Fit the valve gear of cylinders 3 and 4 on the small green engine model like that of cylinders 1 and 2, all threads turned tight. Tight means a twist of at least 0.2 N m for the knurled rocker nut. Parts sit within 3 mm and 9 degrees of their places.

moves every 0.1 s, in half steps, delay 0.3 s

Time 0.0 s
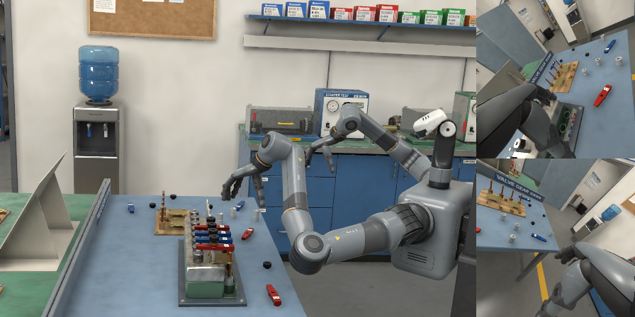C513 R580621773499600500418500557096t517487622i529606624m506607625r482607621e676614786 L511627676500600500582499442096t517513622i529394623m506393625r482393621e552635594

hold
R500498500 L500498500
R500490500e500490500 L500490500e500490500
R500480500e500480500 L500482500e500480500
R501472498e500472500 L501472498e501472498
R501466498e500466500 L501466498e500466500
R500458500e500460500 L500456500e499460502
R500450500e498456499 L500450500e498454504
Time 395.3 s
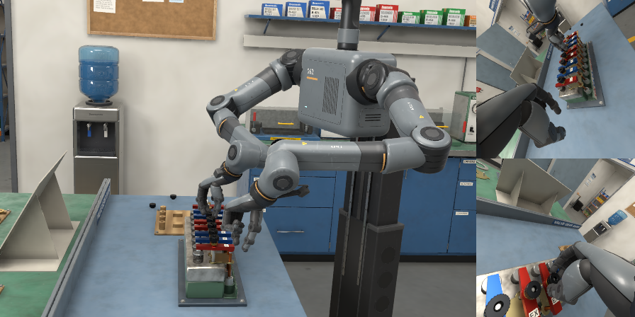C513 R485628648500600501428499569021t515529623i525567624m506566624r487542556e489563717 L506619566487599489566500425013t516474623i525433625m506457574r487460567e611557570

R500500504498402499500
R501500503499402497500i500499500
R501502503501404498500e483442561
R499502502500410500500
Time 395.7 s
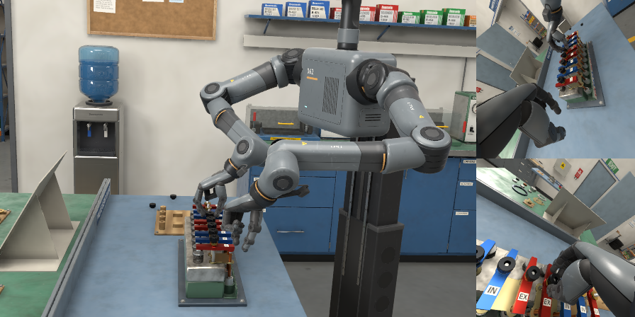C513 R485628648499600501401499511022t515528623i525566624m506567624r487542556e481552727 L506619566487599489566500425013t516474623i525433625m506457574r487460567e611557570

R499500502498442499500
hold
hold
hold
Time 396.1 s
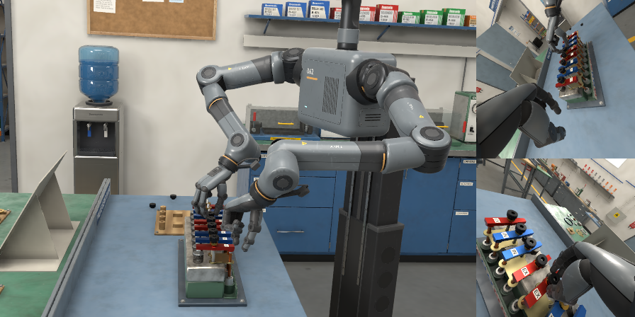C513 R485629648499600501418500443022t515528623i525565624m506568624r487542556e478540739 L506619566487599489566500425013t516474623i525433625m506457574r487460567e611557570

Rt502505500i500502500m500496500r500498510
Rt502500500
Rm500496500
Rt501501500i500502501m500501500
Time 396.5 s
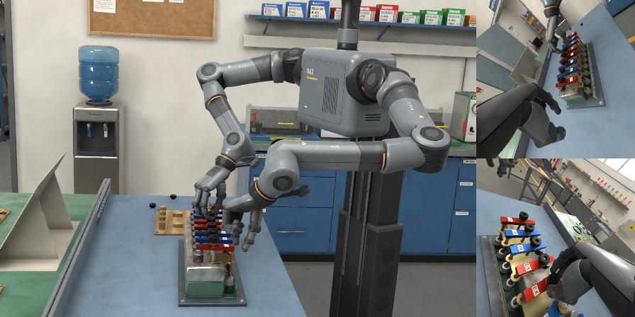C513 R485629649500600500423500436022t515528623i525566624m506568624r487542556e478539742 L506619566487599489566500425013t516474623i525433625m506457574r487460567e611557570

Rt501514496i500496499m500496498r500501500
Rt502521494i499492498m500492497r500500497
R501500498500516500500e500506487
R497500496500546500500t504522493i499492498m500490496r500500497
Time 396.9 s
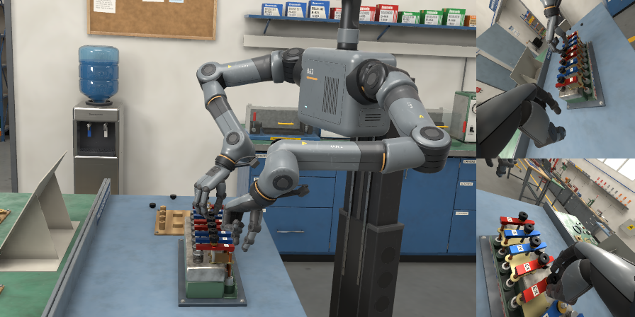C513 R485629649500600500423500436022t516528624i525568624m506564624r487540566e478539742 L506619566487599489566500425013t516474623i525433625m506457574r487460567e611557570

R498500495500568500500t505525491i499491498m500488495r500500497e506536456
R498500495499574502500t506529488i499489497m500486494r500500497
R497500496501574503500t507532486i499487496m500484493r500500497
R497500496502576501500t509536483i499486495m500482492r500500497e518546451
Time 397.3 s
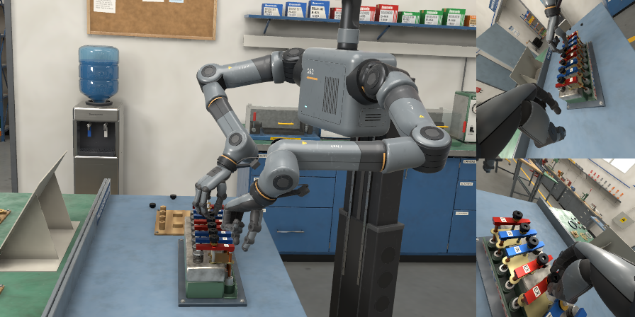C513 R485629649500600500414500448017t515531623i525565624m506564624r487540563e478542739 L506619566487599489566500425013t516474623i525433625m506457574r487460567e611557570

R495500497500576500500t511537482i499485494m500482491
R496500500500576500500i499486495m500481491r500501498
R497500501502560501500t512535483i499488496e521532463
R497500501502530501500
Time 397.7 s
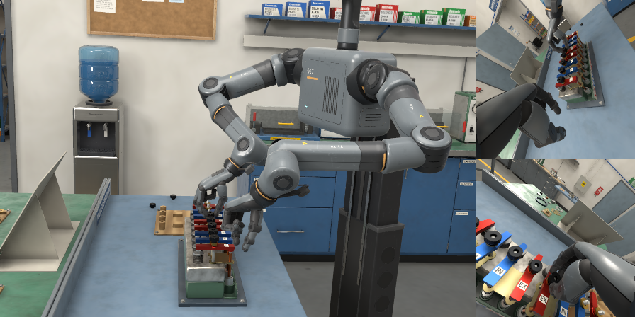C513 R486629648500600500400500501015t512532623i525563624m506564624r487540559e481551729 L506619566487599489566500425013t516474623i525433625m506457574r487460567e611557570

Rt513533485i499489496m500482492r500501499
hold
Rt514532485i499490496m500483492r500501499
Rt507517495i500495499m500491497
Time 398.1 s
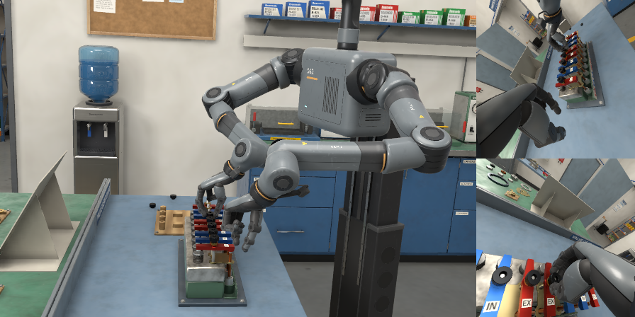C513 R485629648500600501408500540014t511533622i525562623m506565624r487541558e485558722 L506619566487599489566500425013t516474623i525433625m506457574r487460567e611557570

R497500501500500500500t499500500i500499500m500499500r500499501
R497500501500498500500t499499500i500501500m500501500r500499501
R499500502500496500500t499499500i500502500m500502500
R501500503500476500500t500500499i500503500m500502500
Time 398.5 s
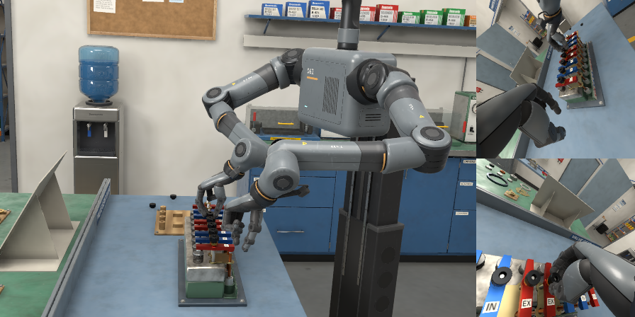C513 R485629648500600501408499540015t512532623i525563623m506565624r486542556e485558722 L506619566487599489566500425013t516474623i525433625m506457574r487460567e611557570

R501498503500442500500t500499499i500503500m500503500
R501498503500420500500m500502500e472448546
R501498503500412500500i500499500m500499500
R501498503498410499500i500498500m500499500
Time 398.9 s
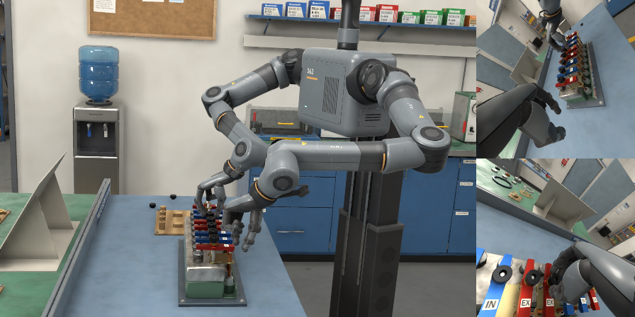C513 R485629648499600501405499532021t510529623i525565624m506567624r487541557e484556723 L506619566487599489566500425013t516474623i525433625m506457574r487460567e611557570

R501498503498410499500i500497500e484442559
R501500503501410498500t501501500
R502502501501408498500
R502502501498428499500e496458534
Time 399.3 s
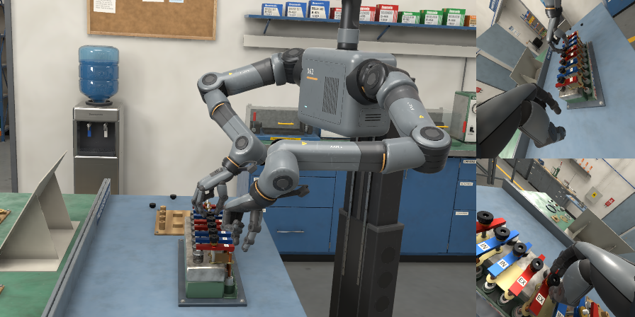C513 R485628648499600500405499470023t510527622i525565624m506567624r487541557e479546735 L506619566487599489566500425013t516474623i525433625m506457574r487460567e611557570

R501500503498464499500t500501500
hold
hold
Ri500498499
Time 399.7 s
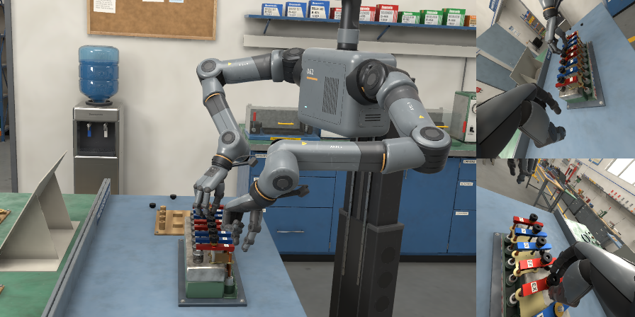C513 R485629649499600500439500420022t511527622i525564624m506567624r487541557e477535744 L506619566487599489566500425013t516474623i525433625m506457574r487460567e611557570

hold
Ri500498499
R501498503
hold
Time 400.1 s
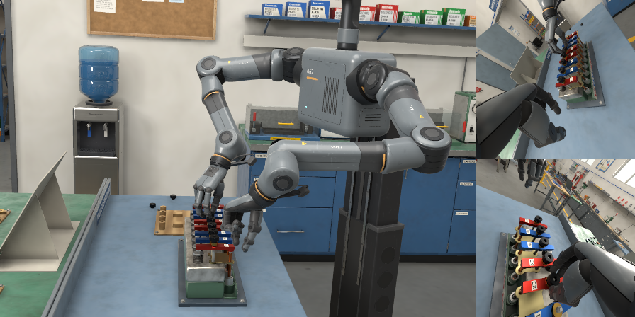C513 R485629649500600500443500418021t511528622i525564623m506567624r487541557e477534744 L506619566487599489566500425013t516474623i525433625m506457574r487460567e611557570

hold
Ri500497499
Ri500496499
Rt506501501i500503501m500497500r500499509
Rt506503501i500504501m500495500
hold
Rt502499500m500495500
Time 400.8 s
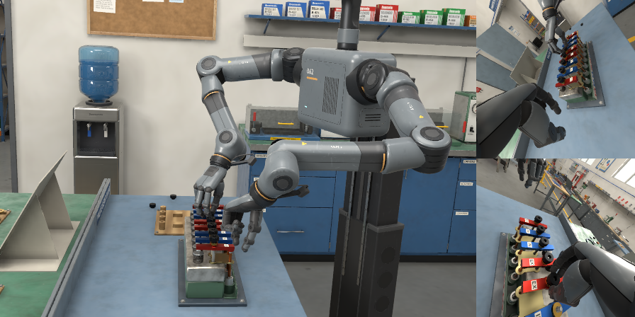C513 R485629649500600500443500418021t511528622i525565623m506567624r487541558e477534744 L506619566487599489566500425013t516474623i525433625m506457574r487460567e611557570

R503500499t501506499i500498500m500497499
Rt502516495i499492498m500493496r500500498
R502500501500506500500t502519494i499491498m500492496r500500497
R503498499500532500500t502519494m500491496
R501498498500558500500t502522492i499491497m500489495r500500497
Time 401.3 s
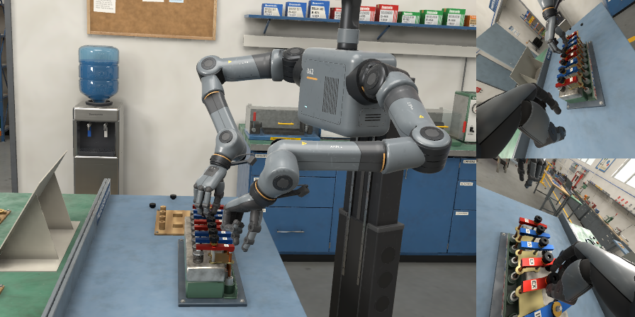C513 R485629649500600500443500418021t517529623i525568624m506563625r487540566e477534744 L506619566487599489566500425013t516474623i525433625m506457574r487460567e611557570

R501500498500570500500t503525490i499489497m500487494r500500497e505540464
R499500497500574500500t506529488i499488496m500484493
R498498499501574503500t509532486i499487496m500481491r500500497
R498498499502574501500t512536483i499487495m500480490e512542450
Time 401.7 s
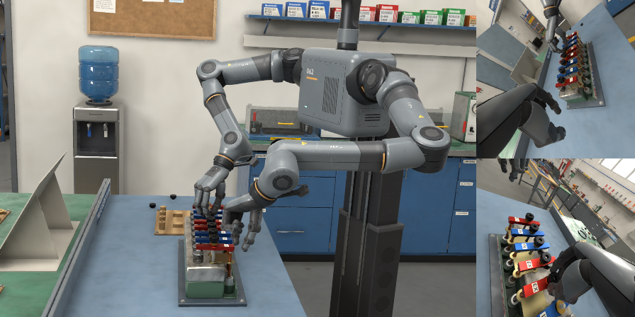C513 R485629649500600500426500433016t514532623i525565624m506564624r487540563e478538742 L506619566487599489566500425013t516474623i525433625m506457574r487460567e611557570

R500498500500576500500t514535483m500482491r500501497
R501498498500570500500t515533484m500484492
R501498494502542501500t515530486m500489495r500501498
R499496488501516503500t514527488i499484494m500494497r500501499
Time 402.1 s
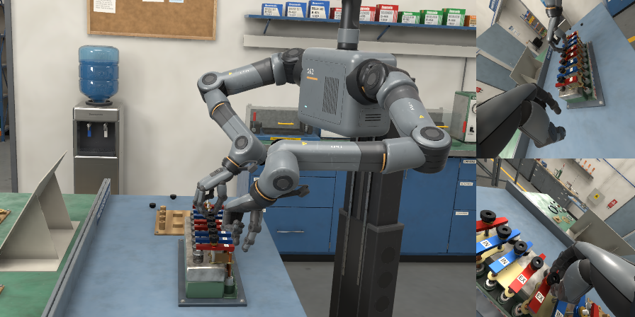C513 R485629649500600500402500482013t508533622i525563623m506562624r487540559e479548733 L506619566487599489566500425013t516474623i525433625m506457574r487460567e611557570

R499496488499502502500t514525489m500496498r500501499 L500502496
Rt515524490i499484495m500497499r500501499
Rt511519493i499488496m500498499
Rt504507498i500496499m500499499
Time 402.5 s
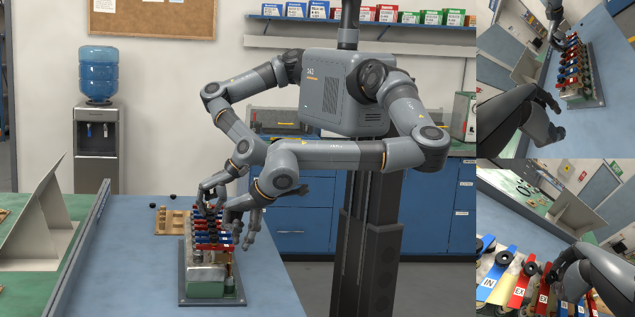C513 R485629650499600501401499516007t510537621i525566624m506555621r487542557e482554727 L506619566487599489566500425013t516474623i525433625m506457574r487460567e611557570

Rt499500500i500501500m500500499r500499501 L502502496
Rt500499500i500501500m500501500
Rt501498500i500501500m500501500
Rt501498500i500502500m500502500 L498502499
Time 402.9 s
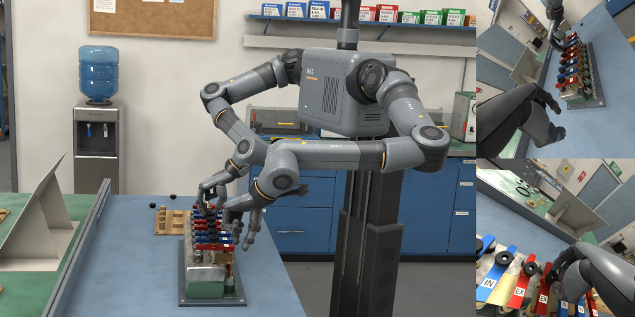C513 R486629650499600501401499516009t510536621i525566624m506556621r486543556e482554727 L506619566487599489566500425013t516474623i525433625m506457574r487460567e611557570

Rt501497500i500503500m500503500
Rm500503500
R498498490498492499500i500501500m500503500
R497496492498460499500i500498500e486470520
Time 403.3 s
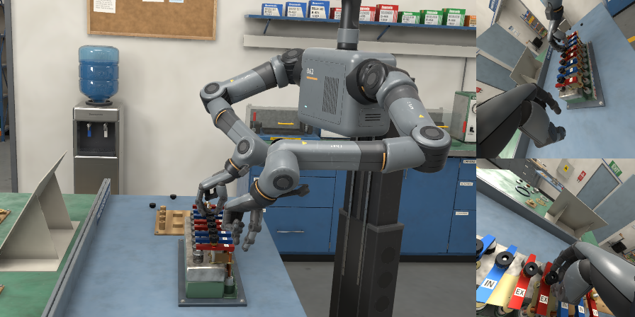C513 R486629650499600501401499516013t509533621i525568624m506557621r487542557e482554727 L506619566487599489566500425013t516474623i525433625m506457574r487460567e611557570

R496496491500426500500i500497500 L499500497
R497496492500408500500i500496500e478440552
R501498498500406500500t500501500i500496500
R503498499498408499500e488440555
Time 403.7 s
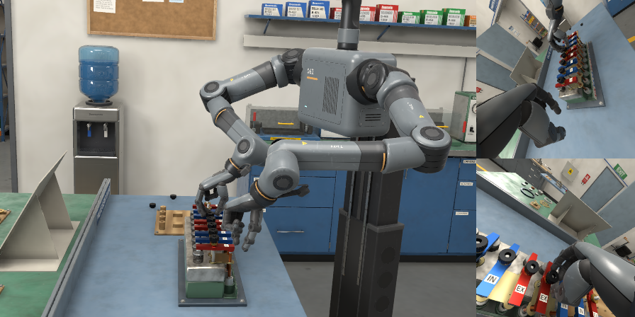C513 R486629650500600501400500505017t509531621i526570624m506559621r487542557e481552729 L506619566487599489566500425013t516474623i525433625m506457574r487460567e611557570

R502498501498408499500m500498499
R502498501501408498500t501503499
R502502501501414498500m500497499e496452521
R503502499499446497500m500497499
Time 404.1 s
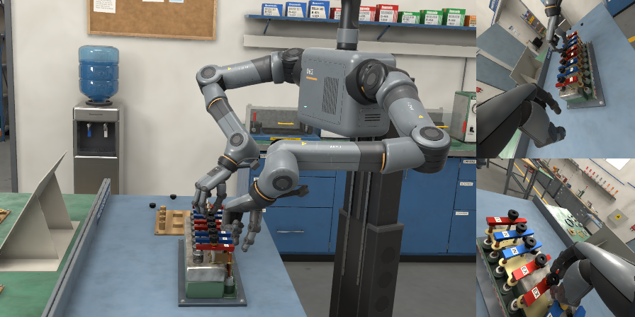C513 R485629649499600501420500441018t509530622i525566624m506562622r487542557e478539740 L506619566488599489566500425013t516474623i525433625m506457574r487460567e611557570

R504500500i500498499m500497500
Rt500502499
Ri500497499
Rt508503501i500498500m500502502r500499509
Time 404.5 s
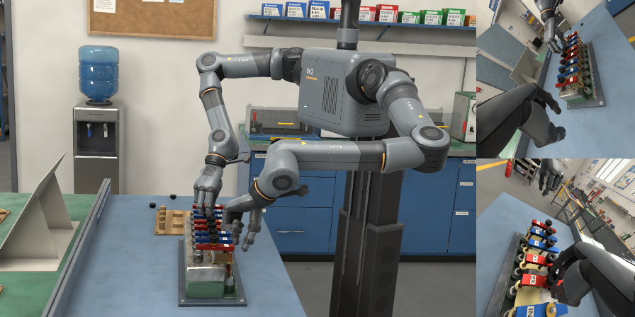C513 R484629649499600501465500406016t510531621i525566624m506561621r487542557e477530745 L506619566488599489566500425013t516474623i525433625m506457574r487460567e611557570

Rt509517497i499491498m500496500r500499507
Rt509530489i499484495m500489496r500500503
Rt508534485i498481493m500486493r500500497
R508500497500504500500t508533484i498478492m500485492r500500497
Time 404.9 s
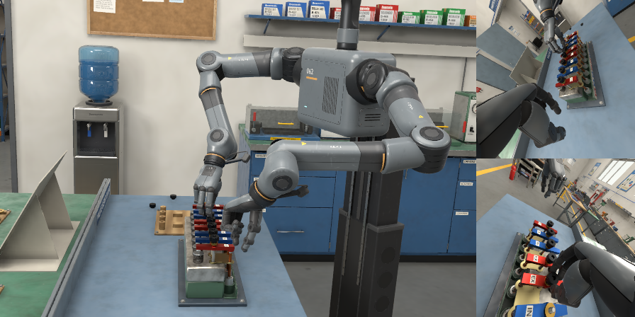C513 R484629649499600500466500406016t510531621i525566624m506560622r487541559e477530745 L506619566488599489566500425013t516474623i525433625m506457574r487460567e611557570

R509500496500526500500r500500497
R512500495499550497500t509532485i498478492m500485493r500500497
R512500495499562497500t510531486i498480493m500487494e503538481
R512500495500564500500t511529487i499482494r500501498e501534471
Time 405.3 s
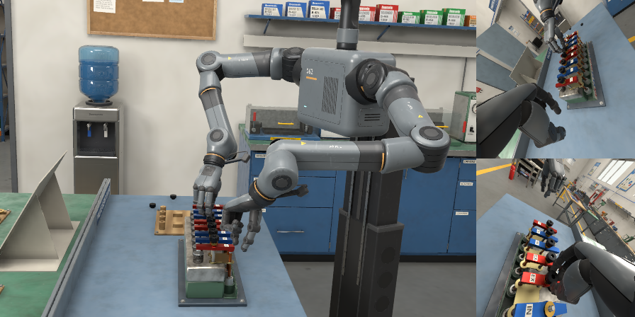C513 R484629650499600500465500406011t511535621i525566624m506559622r487541561e477530746 L506619566488599489566500425013t516474623i525433625m506457574r487460567e611557570

R512500495500564500500t513526489i499485495m500488494e503538468
R510500494499566497500t513522492i499487496m500491496r500501499e505540464
R511500492499566497500t513519493i499488496m500495497r500501499e507542459
R512498490500560500500t512518494i499487496m500496499e508540457
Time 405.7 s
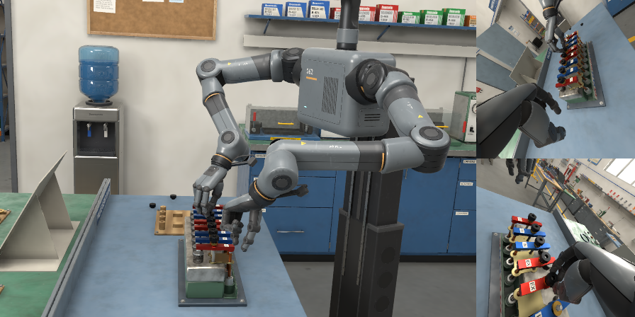C513 R484629649499600500431499428007t506537620i525563624m506557622r487541558e477537743 L506619566488599489566500425013t516474623i525433625m506457574r487460567e611557570

R513498488500538500500t512515496i499488497m500497500e506526470 L504502496
Rt512513497i499489497m500497500
Rt512511498i499490498m500497500
R513498487t512509499i499491498m500498500
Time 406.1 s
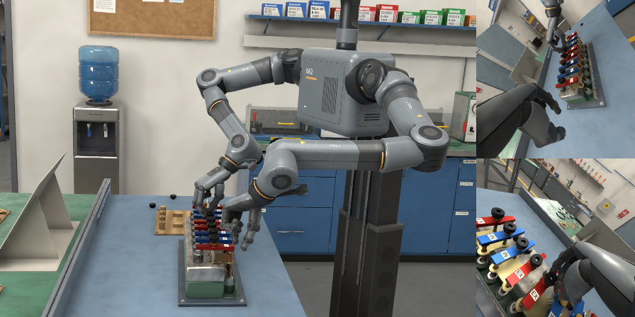C513 R484629650499600500406500466001t506540620i525563624m506553621r486542557e479545736 L506619567488599488566499425013t516474623i525433625m506457574r487460567e611557570

Rt509507499i499492498m500499500
Rt508503500i500495499m500503501r500499502
Rt507494501i500501499m500510501r500498506
Rt511487503i500505500m500514502r500499507
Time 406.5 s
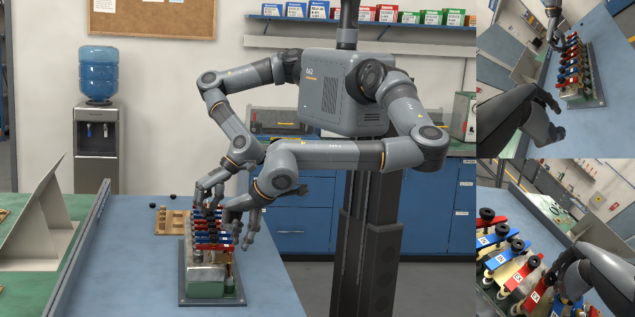C513 R484629650499600501404499472002t506540621i525562625m506553622r486543557e479546735 L506619567488599488566499425013t516474623i525433625m506457574r487460567e611557570

Rt512487502i501505499r500500507
Rt511491502i500504500r500499505
Rt505496500i500502500m500502500r500499503
R498500504t501500500m500501500 L496498503
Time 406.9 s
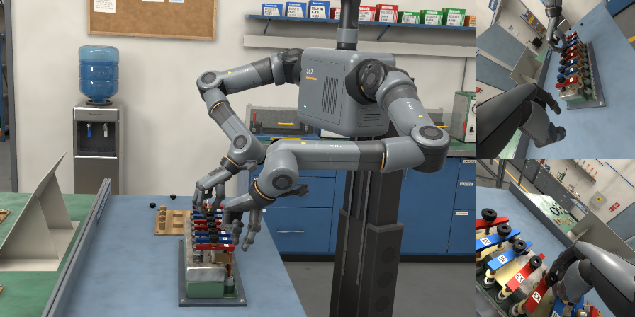C513 R485629649499600501404500471015t508532622i525565625m506562624r487541562e479546735 L506619566488599489566500425013t516474623i525433625m506457574r487460567e611557570

R497498505t499501500 L496498504
R498492504500502500500i500499500
R500484500t499501500
R501470498m500499500
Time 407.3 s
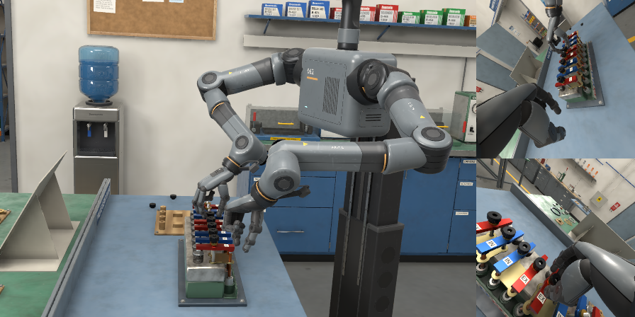C513 R486629648500600500404500472028t519524624i525569625m506568625r487540567e479546734 L506619566487599489566500425013t516474623i525433625m506457574r487460567e611557570

R503456499 L501500498
R502440501e492468507 L503500499
R500430500e490462511
R500436500e492464507
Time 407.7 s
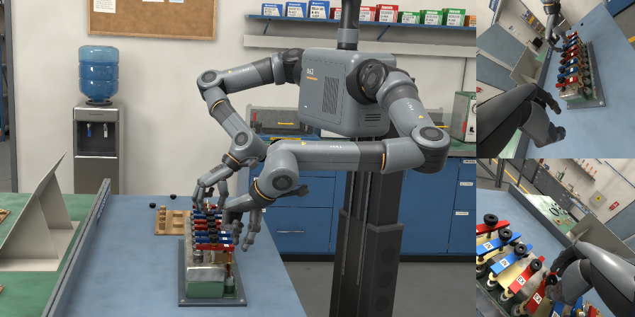C513 R485625648500600500404500473027t517525624i525568625m506569625r487540567e478545735 L506619566487599489566500425013t516474623i525433625m506457574r487460567e611557570

R500448500
R501464498
R500480500
R500490500
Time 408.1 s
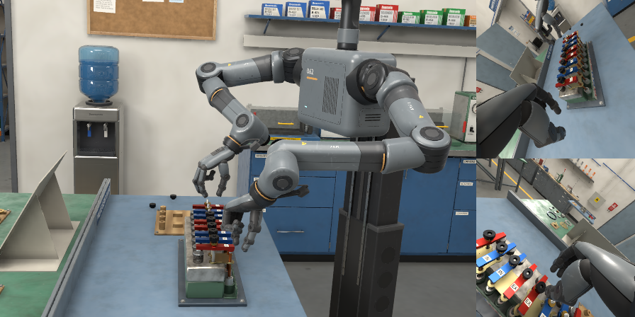C513 R485612648500600500404500473026t517525624i525568625m506568625r487540567e477538737 L506619566487599489566500425013t516474623i525433625m506457574r487460567e611557570

R500496500
hold
hold
hold
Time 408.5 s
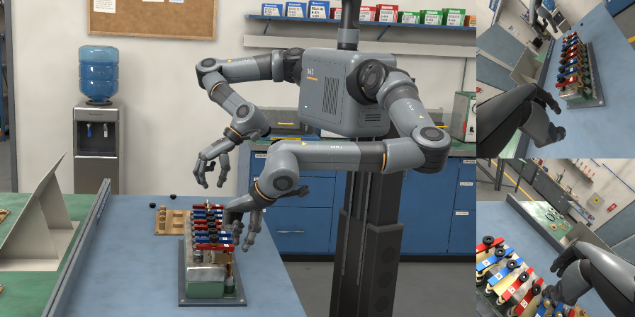C513 R485606648500600500404500473026t517525624i525568625m506568625r487540567e476535737 L506619566487599489566500425013t516474623i525433625m506457574r487460567e611557570

R499500502501498498500
R498502504504498497500e501504507
R496504507505496494500e504514511
R496508512509494491500e505520516
R495510515510494489500e507526521
R493510519513492487500e508526524
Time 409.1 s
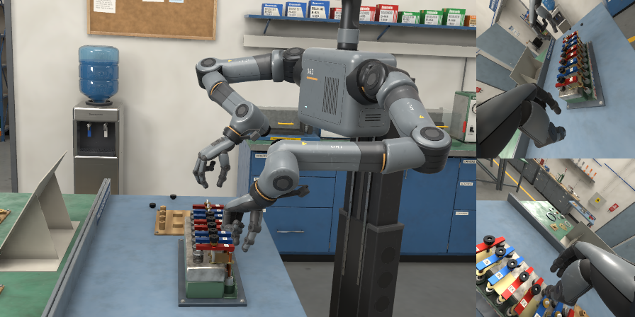C513 R485606649501600502404501472026t517525624i525568625m506568625r487540567e477535738 L506619566487599489566500425013t516474623i525433625m506457574r487460567e611557570

R490512524514490485500e511530528 L500500500
R488512528513488482500e513532536
R485514535513484478500e518536540
R483516543514482476500e522538545
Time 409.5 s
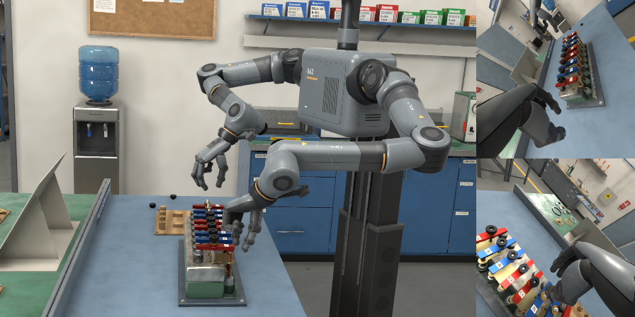C513 R485608652509599510406512467026t517525624i525568625m506568625r487540567e478540742 L506619566487599489566500425013t516474623i525433625m506457574r487460567e611557570

R481516551513480475500e527538549
R480516557511478474500e530536551
R478518565507474472500e535534555
R477516573504472470500e540534558
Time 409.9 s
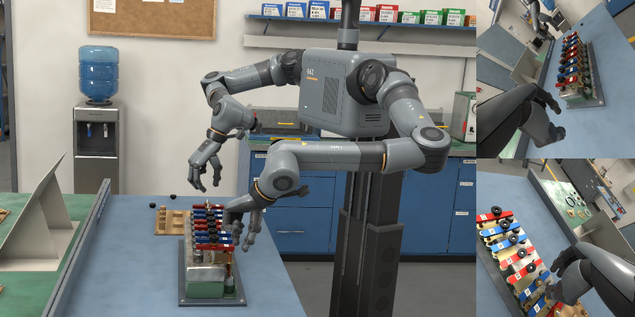C513 R482611660523595522414530459026t517525624i525568625m506568625r487540567e482548751 L506619566487599489566500425013t516474623i525433625m506457574r487460567e611557570

R477516582501470471500e544528560
R476516593496470473500e547522562
R476512597492468476500e551518564
R477510605488468479500e555514561
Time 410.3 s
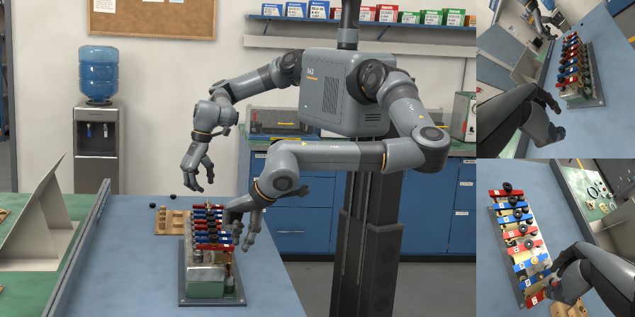C513 R478614674537587532431549447026t517525624i525568625m506568625r487540567e490556763 L506619566487599489566500425013t516474623i525433625m506457574r487460567e611557570

R478508610485466481500e556504562
R483506614481466484500e558500558
R486502616479466489500e559494556
R488500617477466493500e559490552
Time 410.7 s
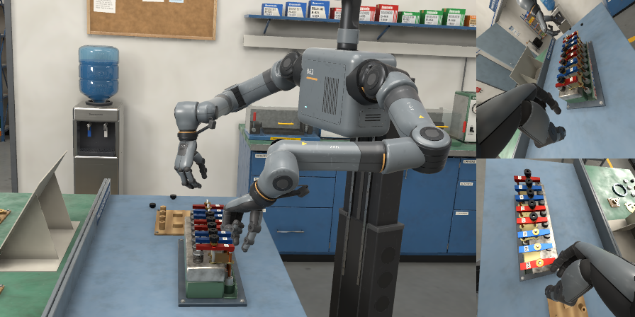C513 R474617695545581537456556430026t517525624i525568625m506568625r487540567e501560777 L506619566487599489566500425013t516474623i525433625m506457574r487460567e611557570

R494498615475466496500e557488547
R500496612476468499500e559488543
R503494609476468504500e557486538
R509494607475470505500e557484533
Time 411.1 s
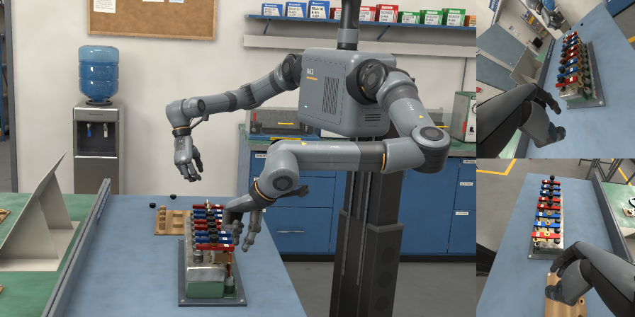C513 R471618721544583534481546413026t517525624i525568625m506568625r487540567e515558789 L506619566487599489566500425013t516474623i525433625m506457574r487460567e611557570

R513492603476472508500
R515490599477474511500
R516486593479476512500e548478524
R514484588480476513500e543474522
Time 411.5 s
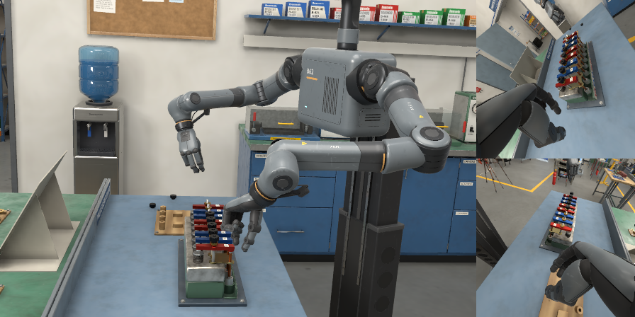C513 R471617744535590526501527404026t517525624i525568625m506568625r487540567e528555798 L506619566487599489566500425013t516474623i525433625m506457574r487460567e611557570

R513480581481478515500e540474518
R515480572484482514500e539476515
R515478564486484515500e531474513
R511478555488484514500e526476511
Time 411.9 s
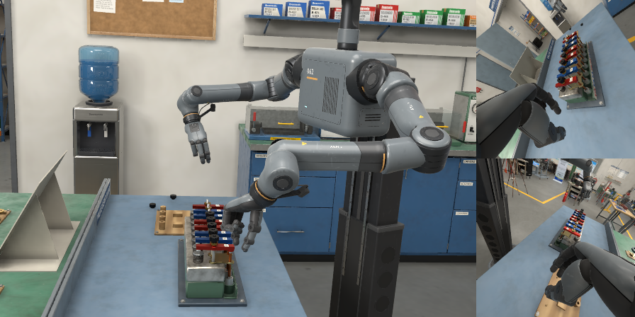C513 R474614765522597514517511402026t517525624i525568625m506568625r487540567e540551803 L506619566487599489566500425013t516474623i525433625m506457574r487460567e611557570

R510478547491486513500e522478509
R507482539494488513500e521482506
R505486530496492509500e513486504
R505488521497494505500e512488504
